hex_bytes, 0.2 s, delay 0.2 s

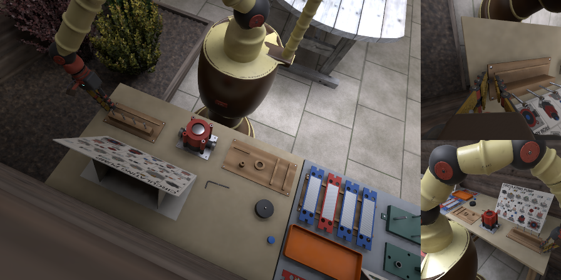R -367 925 579, 33 93 -15, 86 -36 -37, 17. Base. Camera 1756, 8 91 42, 100 -8 0

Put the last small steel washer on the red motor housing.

7FF7E1829800800800DF0800800800
